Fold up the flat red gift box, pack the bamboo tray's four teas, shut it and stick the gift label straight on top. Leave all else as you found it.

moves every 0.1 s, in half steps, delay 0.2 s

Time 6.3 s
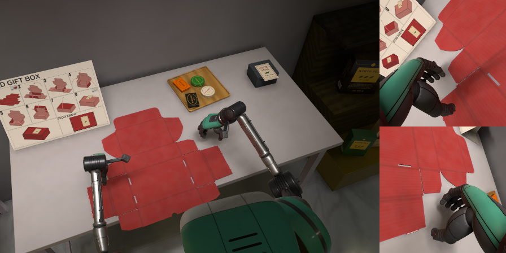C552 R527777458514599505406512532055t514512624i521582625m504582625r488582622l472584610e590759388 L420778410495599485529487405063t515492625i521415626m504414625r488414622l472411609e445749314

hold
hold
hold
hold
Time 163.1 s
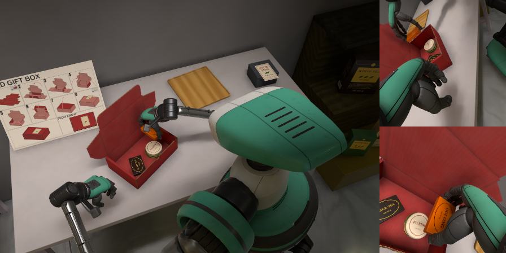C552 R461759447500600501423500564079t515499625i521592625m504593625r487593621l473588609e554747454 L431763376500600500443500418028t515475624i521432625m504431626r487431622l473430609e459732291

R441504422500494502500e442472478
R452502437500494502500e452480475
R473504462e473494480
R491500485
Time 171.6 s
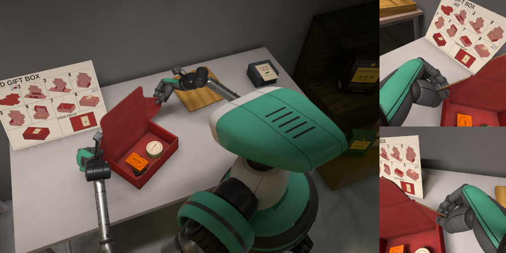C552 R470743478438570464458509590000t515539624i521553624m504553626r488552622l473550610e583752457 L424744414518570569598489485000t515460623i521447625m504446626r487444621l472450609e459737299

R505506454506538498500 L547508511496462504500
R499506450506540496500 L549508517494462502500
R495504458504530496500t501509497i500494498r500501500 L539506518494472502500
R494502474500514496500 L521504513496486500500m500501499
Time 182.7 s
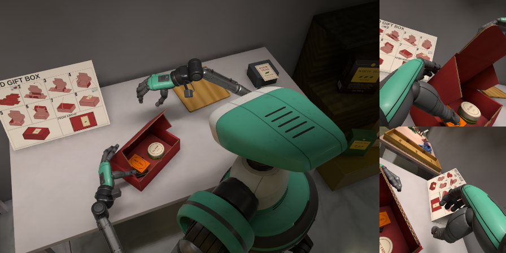C552 R463724457463593499407463501048t515515624i521578625m504578625r487579622l473581609e573736470 L443762417553532578564545438096t515512623i521394624m504394626r487394621l473399604e478754296

R466492442499526490500 L497514512512478471500e541528513
R464492442499526490500 L493516512510478469500e533522514
R464492442499526490500 L489518513508480469500
R464494442499526490500 L489520513506480470500
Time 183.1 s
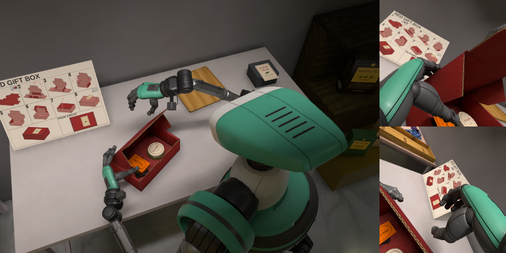C552 R456723446470595505407469519048t515515624i521578625m504578625r487579622l473581609e558735467 L442764420545515588581534452096t515512623i521394624m504394626r487394621l473399604e487760298

R466494442499526490500 L491518513500480470500
R466492444499526492500 L491518511492482468500l499498499
R467492448499524492500e434462468 L493524508488486467500
R469496456497522492500e446454477 L493530508486488467500l494498499
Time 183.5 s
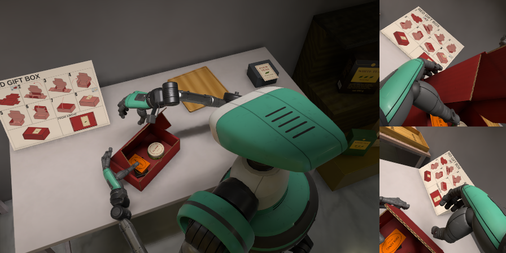C552 R450721434477597509410475537048t515515624i521578625m504578625r487579622l473581609e542731459 L439766423535506593592517464096t515512623i521394624m504394626r488393621l478398603e490761300

R480498475e469468488 L494532506488492475500r498501501l492497499
R490500493500504498500 Ll492498499
R500500502 L500500502l495497498
L504496500500500498500l499499499
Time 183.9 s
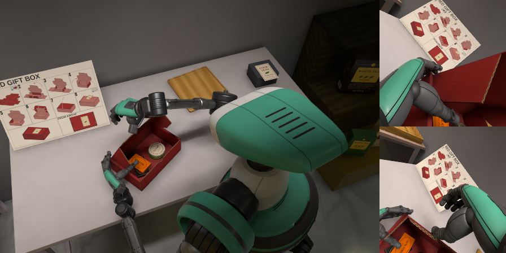C552 R445721428482598511414479546048t515515624i521578625m504578625r487579622l473581609e535724456 L438771424530507595595500470096t515512623i521394624m504394626r488393622l471396603e484758297

hold
Ll501498499
hold
Ll501497498
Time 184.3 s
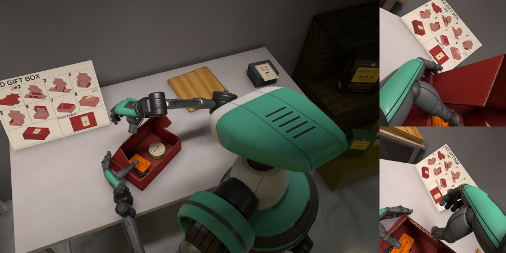C552 R446721428482598511414479546048t515515624i521578625m504578625r487579622l473581609e535724456 L438770424530507595595500470096t515512623i521394624m504394626r488393622l471397603e484757297

R512506493e507496510 Ll500499500
R531520482e517496521
R542530473500502500500e523508519
R544536471500502502500e523520511
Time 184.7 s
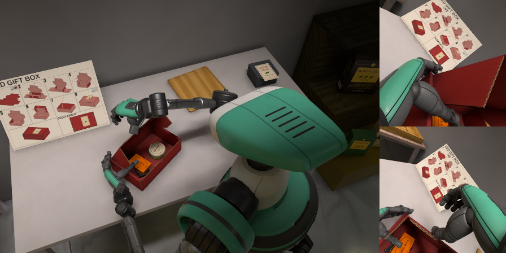C552 R448722427481598511414478546047t515516624i521578625m504578625r487579622l473581609e536724458 L438771424530507595595500470096t515513623i521394624m504394626r488393622l472395602e484757297

R538540473
R531548478t500497501
R521552485502498500500t500494501 Lt505498501
R513560489t500490501 Li499500500
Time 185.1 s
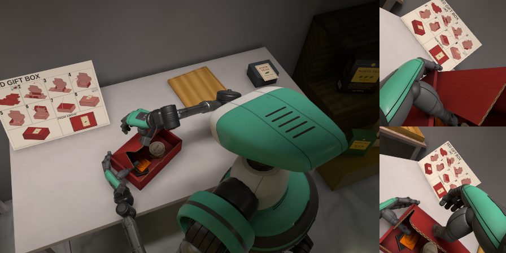C552 R456729422480597511415477546041t515522623i521578625m504578625r487579622l473581609e540728459 L438771424530507595595501470096t510514622i522394624m504394626r488392621l472395602e485758297

R504566496t500486502 L498494500t509496502
R496568504t500484502 Lt511496502
R487564511t500483502 Lt512496502i499501500r499502501
R477554518t501490500
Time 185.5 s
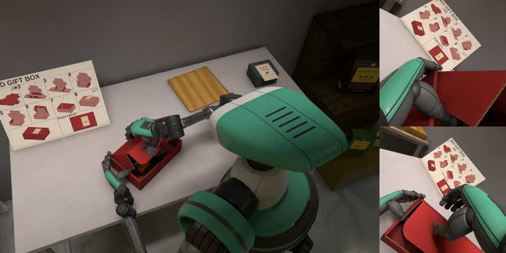C552 R457740421480597511414477545047t514516625i521578625m504578625r487579622l473581609e545733459 L438771424530506595595501470096t512512623i521394624m504394626r487392621l472395602e486759298

R479544517 Lt508498501
R489528511t500497500 Lt508498501i500499500r500503500
Rt500499500i500498500 Lt508498501
Rt500502500
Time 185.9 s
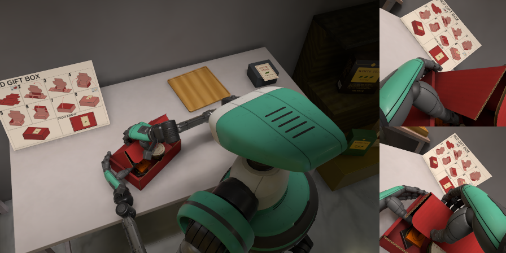C552 R453747423480597512414477545056t515508625i521580625m504578625r487579622l473581609e546735459 L438771424530506595595501470096t515512623i521394624m504394626r487392621l472395602e486759298

Rt500503500 Lr500503501
Rt500504500 L498496498496508498500r500504501
R500512502500502498500t500504500i500497500 L494496496494522500500
R498510502t500505500i500496500 L490496495492532501500t507497501r501504502e437462494
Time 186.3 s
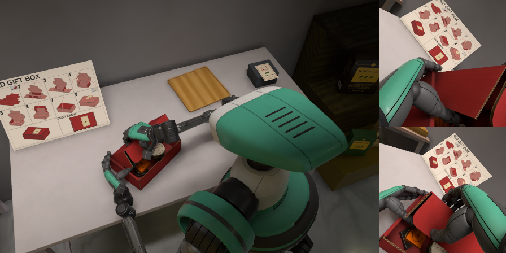C552 R453747423479597512414476545054t515510625i521580625m504579625r487579622l473581609e546735459 L438771424532506595595501468096t516512623i521394624m504394626r487392621l472395602e485758297

Rt500505500 L486498495490536501500t506496501e440464502
R498508502t499505500i500494500 L486498493492538501500r502505502e445466512
R498506502498500496500t499506500 L488496493492538503500t504495501m501501500r502506502e447468517
Rt499506499i500493499 L490496495492538503500r503506502
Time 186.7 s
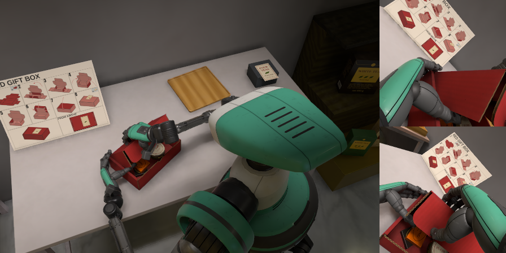C552 R453747424480597512415476546054t516512625i521581625m504580625r487579622l473581609e546735459 L437771423552510585585501447096t518512623i521394624m504393625r486391621l471395602e475753299

R498506504t498507499i500492499m500498499 L490498497492538503500t502496501
L490498499494538504500t502496501
R498502504500502498500t498508500i500492500m500497500 L490500501494538504500t501497500r502504501
R504508500504502504500t498509499i500492500 L490500505494538504500t500498500
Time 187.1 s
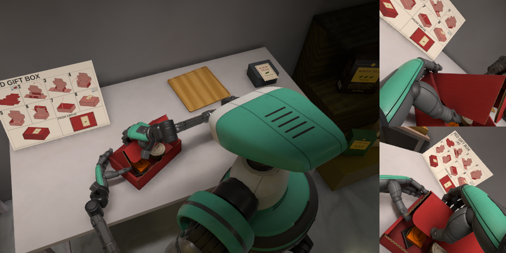C552 R452747424481598511414478547053t516512624i521580625m504579625r487579622l473581609e546735459 L435770421572515568569500427096t519510623i521394624m504393625r488394622l471395602e467748306

R510518493511500513500i500491500e516506507 L492502507494538506500r501503500
R517530489515498519500t498510499 L496502506496530504500t498501500
R519534489517498521500t498511499 L500500502496516502500t497503500r500501500
R519536487518500523500 L502500500t497503500m499500500r499500500
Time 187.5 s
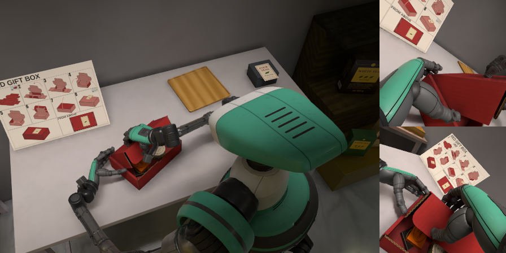C552 R454750423473595517417468546052t515512624i521579626m504578625r487580622l473581609e548737460 L434771422585519548549500413096t518509623i521394624m505393625r489396622l471395602e460744318

R517536487518500523500t498512499 Lt498502500r499499500
R513530491515500517500m500500499
R508518495t499512499 L500502502500500500500m500501500r499499500
Ri500492499
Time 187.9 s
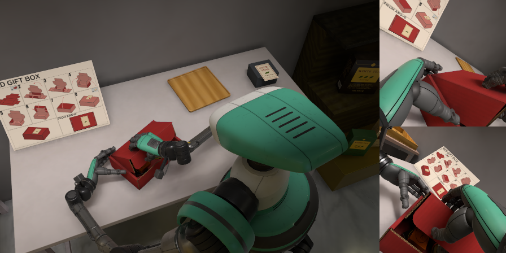C552 R457755420459587528423451541050t515514624i521579626m504578625r487579622l473581609e554741460 L434771421586520546547499412096t515512623i521394624m504393625r488395622l471395602e460744319

L500500500r499499500
Rt499511498 Lm500501500r500499500
Ri500491499m500500501
hold
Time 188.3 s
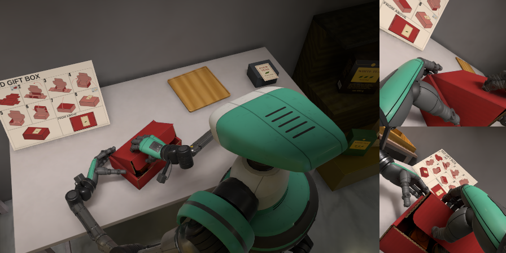C552 R457756420458586528424449541049t515515624i521580626m504578625r487579622l473581609e554741459 L434771422586520546547500412096t515512623i521394624m504393625r487394622l471395602e460744319

Ri500490499
Rm500499500
Lm500502501
hold
Rt500509499i500489498
hold
R498506502502500500500t500508499
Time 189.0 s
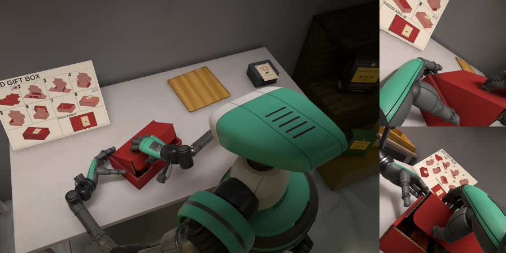C552 R457756420458586528424449541048t515516624i521579625m504579625r487579622l473581609e554741459 L434771422586520546547500412096t515512623i521394624m504393625r488393622l471395602e460744319

R504520500509504509500
R510534495517510519500e505516488
R513544491522508525500e507520486
R511544491522504525500t500508500e509518487
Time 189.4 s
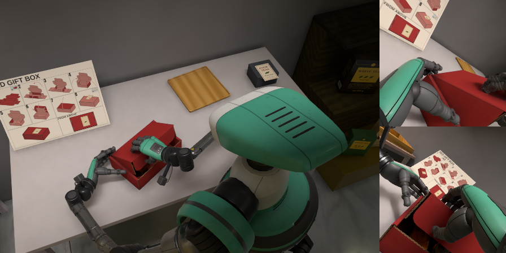C552 R458759420453581534429442540047t515516624i522578625m504578625r487579622l473581609e555743458 L434771421586520546547500412096t515512623i521394624m504394626r488393622l471395602e460744319

R510532495513502515500i499491500
Rt501507500 Lm499502500
R500504502502500500500
Rt501507499
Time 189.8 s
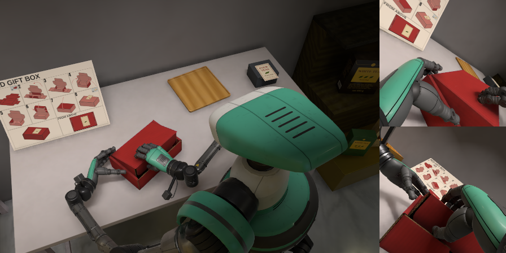C552 R459764419444571543437430535047t514516625i522578625m504578626r487579622l473581609e556746456 L434771421586520546547500412096t515512623i521394624m504394626r488393622l471395602e460744319

hold
R500502504498500496500t502505499i499492499m500502500r500501500l500502500 Lm500502500
R504502502493498486500t502499500i499499500m500507500r500507500l500507500 L500500498
R508504501486496477500t501493500i499504500m500511500r500510500l500508500
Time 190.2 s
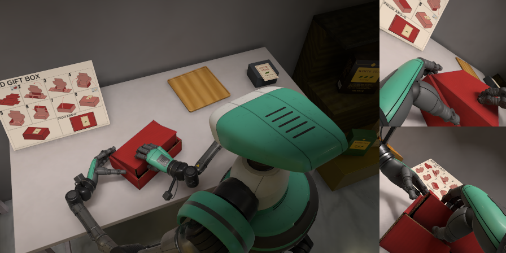C552 R459764419445572543437431534048t514515625i521578626m504579626r487580622l473581609e556745457 L434771422586520546547500412096t515512623i521394624m504394625r488393622l471395602e460744319

R510504499482494471500t501492500i499505500
R512506499478492469500t500490499i499505500
R512508497478490467500t500489499i499504500l500501500e503488516 Lm500499500
R512510497478490469500t500489499i500504500l500502500e503486516
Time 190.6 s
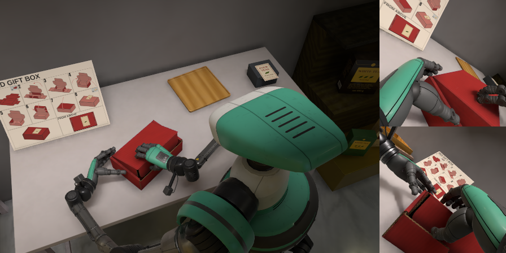C552 R461765418456584532425446538060t516512625i520585625m504589626r487589622l473589609e558744459 L434771421586520546547499412096t515512623i521394624m504395625r488393622l471395602e460744319

R510512499480488469500t500489500
R510516501480486469500t500488500i501503501
R510522501480486471500t500488499
R510526501480486473500t499489499m500499500 L498498502t500498501i500503501m500503500r500503500l501502501
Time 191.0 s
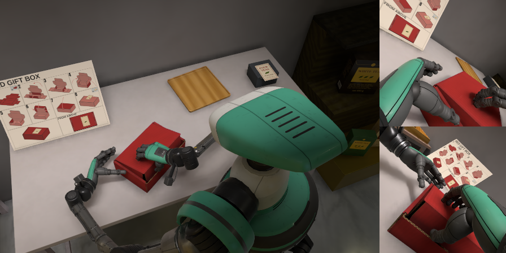C552 R464767417471594517413467537067t516508625i520589625m504590625r487589622l473589609e559742462 L434771421586520546547499412096t515512623i521394624m504394625r488393622l471395602e460744319

R508528501487490481500t498488498i501502500 L485490511t500492501i500508501m500508500r500508500l501506504
R506530502 L469478512502498498500t500488501i500511501m500512500r500511500l501509505
R506532500497498490500t497492499i501503500r500499500l499501500 L459462489502492498500t500487501i500512500m500512500r500511500
R506534500t498501500i501500500m500498501r500496500l499498500 L459452457502486496500i500511500m500512500r500511500l500506503
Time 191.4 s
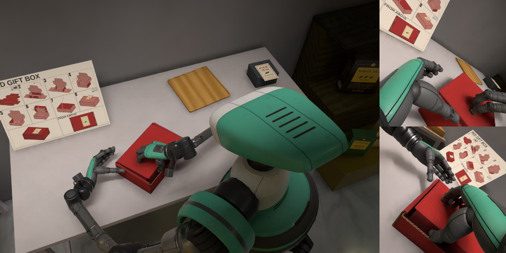C552 R465768417479597507409478534068t517507624i520590626m504591624r487589622l473589609e561741463 L431769423586519547548500412088t515506624i521403626m504402625r488401622l472401605e459743322

R506534500t498507500i500496500m500496501 L464450444502484498500i500505500m500505500r500510500l500508503e495484430
R504528500t499514499i500492500m500494501l500499500 L471458452502488498500i500505500m500505500r500504500e496484440
R502500500t500526496i500484500m501489501 L480476473502492498500t499498498i500504500m500504500r500503500l500503501
R502470502t501534493i500479500m501486501e484486507 Lt499503499i500501500m500501500l500503500
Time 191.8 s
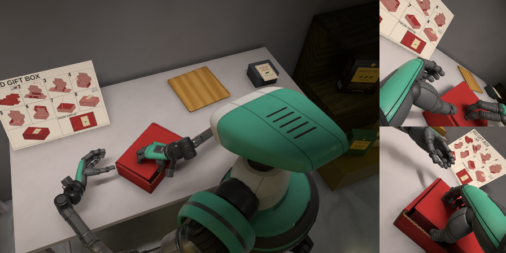C552 R466769417479598507408478533067t517510625i520592625m503593624r487586622l472588609e561741463 L424759414582518555556500417069t516496625i521412625m504412625r488413622l472410609e458740311

R498442502t501532493e478474507 Lt500491500i500506500m500504500
R498432504i500480498m500485499r500495500l500495500e474474508 L500498500t500499500i500501500m500501500
R498454500t499516496m500488499r500490500l500489500e482484503 Lt500496500
Rt499507498i501488498m500490499r500488500l500488500
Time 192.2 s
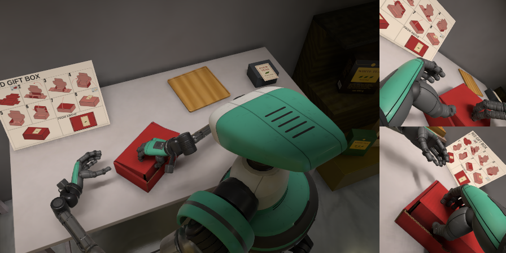C552 R466760417481598506408480533039t517528623i520582626m504582625r487584622l473587609e558737465 L423758413581517556557500418059t515492625i521418625m504416625r488414622l473413609e458739309

Rt498500500i501494499m500495500l500492500
Rt499498500i501498500m500498500 Lt500499500
R500502500t499498500
R502508498t499497501i500500501
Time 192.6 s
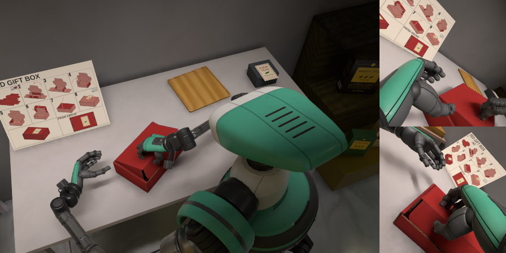C552 R466757417483598506408481533037t516525623i521577625m504576625r487573622l473574609e557737465 L423758413581516556557500418060t515491625i521416625m504416625r488414622l472413609e458739309

R506514496t499497501m500499501
R510518495t499493501i500503501m500502501r500504500l500504501
R510516495t499487501i500508500m500509501r500511500l500509501
R510518493t499483500i500511500m500512500r501514500l500515499
R512518493i500509500m500511500r500513500l500510499
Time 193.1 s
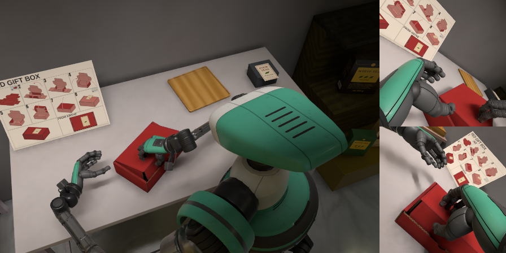C552 R467760416483598506407482533043t515520624i521578626m504577625r487575622l473577610e558738464 L423758413581516556557500418060t515491625i521416625m504416625r488414622l472413609e458739309

R510516495i500507500m500508500r500507500
R508514497m501505500l500503499
R510514497i501503499
R510514495m500499500
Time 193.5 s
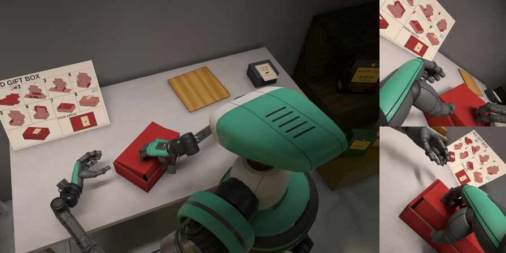C552 R469763415483598506408481533070t515505624i520589626m504591625r487589622l473589609e560739464 L423758413581516556557500418060t515491625i521416625m504416625r488414622l472413609e458739309

R508510497m500497500
Rm500496500
R502500500i500499500m500495500
Ri500498500m500494500
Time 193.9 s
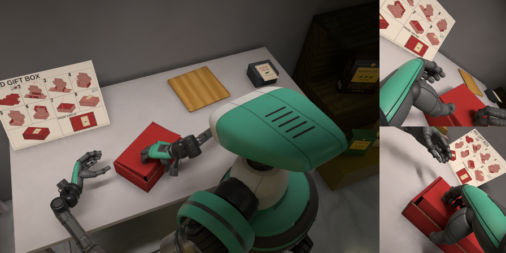C552 R471765414483598506408481533073t515504624i521592625m504593625r487589622l473592608e561740464 L423758413581516556557500418060t515491625i521416625m504416625r488414622l472413609e458739309

R500502500
R504510498i500499501m500494500
R508520495
R508524495
R506526498i500499500m499496500
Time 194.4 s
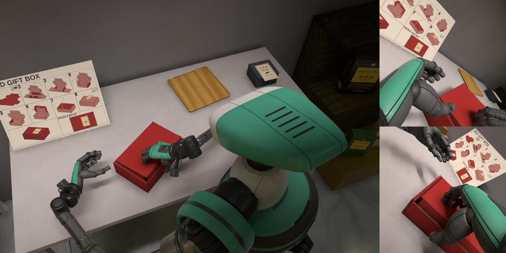C552 R471767414483598506407482533070t515504624i521590626m504589625r487589622l473592608e562741464 L423758413581516556557500418060t515491625i521416625m504416625r488414622l472413609e458739309

R502524500
R502522500m500497500
R500520500m500498500e502500502
R502522500m500499501
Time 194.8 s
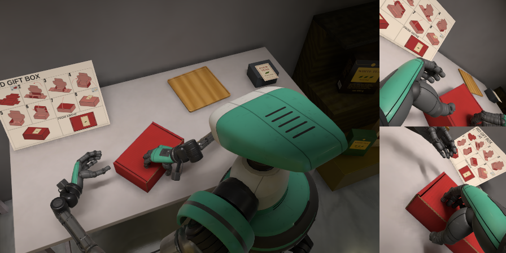C552 R472771414482598506408481533069t515504624i521589626m504587625r487589622l473592608e564742463 L423758413581516556557500418060t515491625i521416625m504416625r488414622l472413609e458739309

Rm500499502
Rm501500502
R500504502
R500488502m501500503
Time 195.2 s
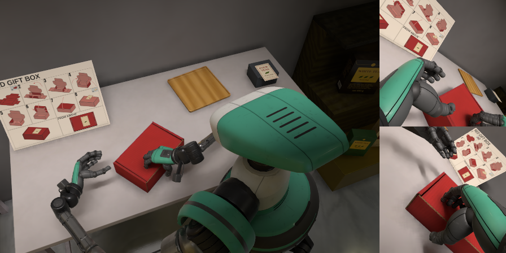C552 R472771414480598507408479533069t515504624i521589626m503588624r487589622l473592608e564742464 L423758413581517556557500418060t515491625i521416625m504416625r488414622l472413609e458739309

R498466502
R498450500m500500501
R500460500m500501499 L502498500
hold
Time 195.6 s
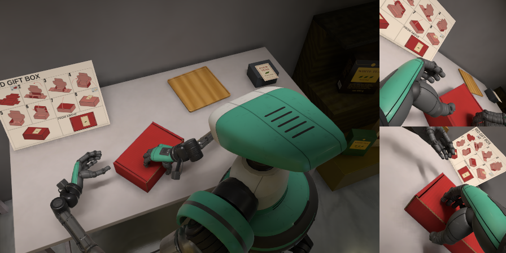C552 R472765414483598506408482533070t515504624i521589626m504588627r487589622l473592608e562741464 L423758413581516556557500418060t515491625i521416625m504416625r488414622l472413609e458740309

R500496500
hold
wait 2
R511474517 L484484477
R523454541500502502500t500503500i500498500m500497500r500498500l500497501 L471468454498502502500t500498500i500503500m500503500r500502500l500504500
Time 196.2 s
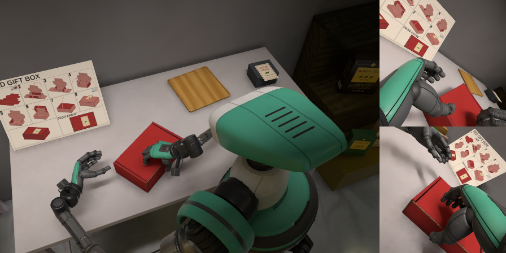C552 R472764414483598506407482533070t515504624i521589626m504589626r487589622l473592608e561740464 L423758413581516556557500418060t515491625i521416625m504416625r488414622l472413609e458740309

R533458570504506506500t500509500i500492500m500492500r500492500l500492501e555468541 L466442446495504512500t500492500i500508500m500508500r500508500l500509500
R538482592507510508500t500512500i500489500m500488500r500489500l500488501e583466545 L477428451491508523500t500489500i500511500m500511500r500512500l500511500
R543498607507512510500t500512500i500489500m500488500r500488500l500489500e601466540 L483434461490510531500t500490500i500505500m500505500r500506500l500506500
R543504609507514510500t500510500i500488500m500487500r500488500l500490499e608464531 L490460469488512533500t500497500i500504500m500505500r500505500l500503500
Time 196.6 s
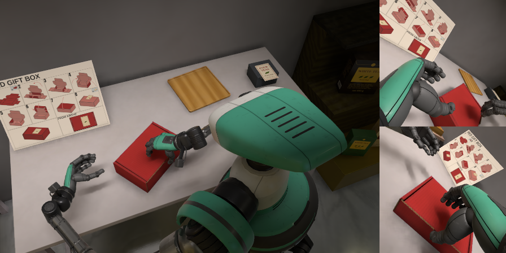C552 R477757424481598508409479535059t515510624i521584626m504584626r487584622l473585610e572735471 L417750405581522554555501417050t515487625i521421626m504421625r488420622l472420609e455733304

R541506610507514510500t500509500i500489500m500494500r500489500l500490500e606460523 L492486474488514535500t500501500i500501500m500501500
R539504608509514509500t500508500i500494500m500494500r500494500l500496500e601452518 L492496474488514535500t500495499i500505499m500503499
R541506608509514509500t500503500i500496500r500497500l500497500 L494506472488512535500t500498500i500501500m500501500
R541504608509512509500i500499500m500499500 L494502472488512535500t500495499i500503500m500502500
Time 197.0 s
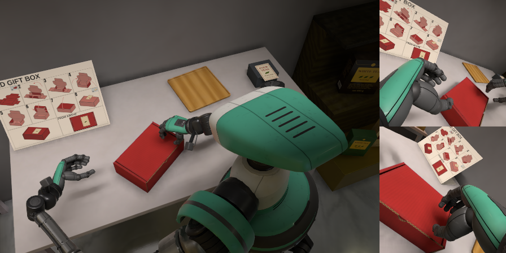C552 R485757446475596515414471543033t515522624i521570626m504571626r487570622l473572609e593726476 L415744398577545545547507412039t515481625i521427625m504427625r488426622l472425609e452727301

R541506608507512512500t501504499i500496499m500498499 L494506474488512535500t500501500i500499500m500500501
R541506610507514512500t500502500i500499500 L494504474488512535500
R541506610509514509500t500501500m500499500 L494504474488512535500m500499500
R541506608509514509500i500501500 L496504474486512535500
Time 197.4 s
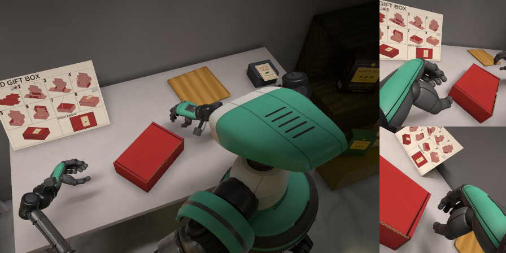C552 R493758469469593522421462548026t515526624i521566625m504568625r487568622l473570609e610715475 L413746392567566534538509408034t515477624i521429625m504428626r488427622l472425609e452723298

R539506608509514511500 L496506474486512535500
R539506608507514512500 L496506472488512535500
R541506608507514510500 L496506474488514535500
R541504608509514509500 L496506474488512535500
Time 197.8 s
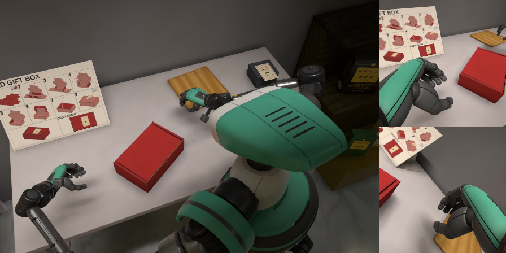C552 R502760491465589531429454553026t515526624i521567625m504568625r487568622l473570609e620706473 L412748386551583522527509404036t515479624i521428625m504427625r488427622l472425609e452719294

R541504608509514509500 L496506474488512533500
R539506608509514509500 L496508472488512533500
R541506608509514511500 L496508474488512535500
R539506606507514512500 L498508474488512535500
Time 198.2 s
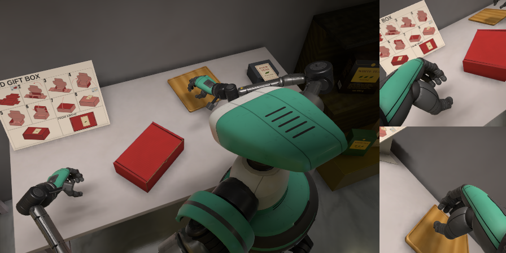C552 R510760514463584539438446557026t515526624i521567625m504568625r487568622l473570609e623702472 L410750380531595511516507402036t515479624i521428625m504427625r488427622l472425609e453716290

R536506596507512510500 L498508474488512535500e510474471
R529504578507510508500 L498508474488512533500
R517502547 L497504484491508521500
L499502492
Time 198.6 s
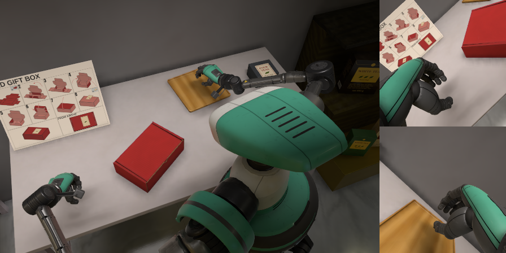C552 R517761535460579546447439559026t515526624i521567625m504568625r487568622l473570609e623703472 L408752375507600502507501400036t515479624i521428625m504427625r488427622l472425609e456712284

hold
L500500500
hold
hold
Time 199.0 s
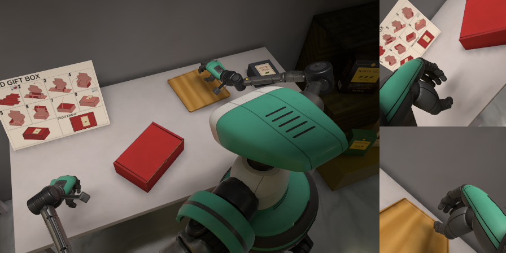C552 R519762539460578548449438559026t515526624i521567625m504568625r487568622l473570609e622703472 L408752373501600499504499400036t515479624i521428625m504427625r488427622l472425609e456711283

B499499496
B495497484
B489495467
B483492450
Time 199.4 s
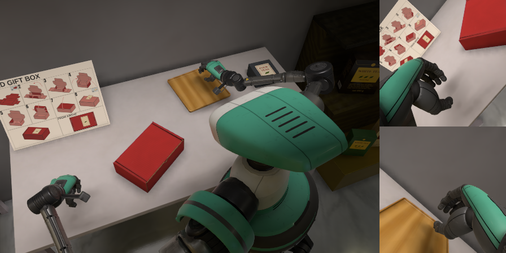C552 R522762539461579548449438560026t515526624i521567625m504568625r487568622l473570609e625703471 L408753375501600499503499400036t515479624i521428625m504427625r488427622l472425609e455711285

B478490438
B476489431
B475489429
B477490431
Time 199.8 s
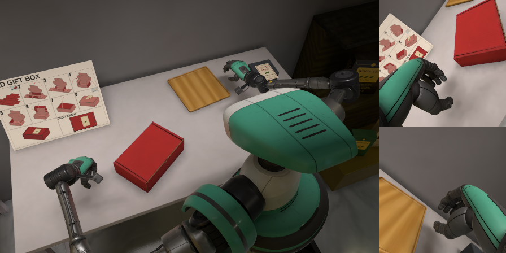C552 R561762540469578554460438567026t515526624i521567625m504568625r487568622l473570609e651703456 L422752397501600499486499401036t515479624i521428625m504427625r488427622l472425609e453711300

B480491439
B484493452
B489495468
R498500500
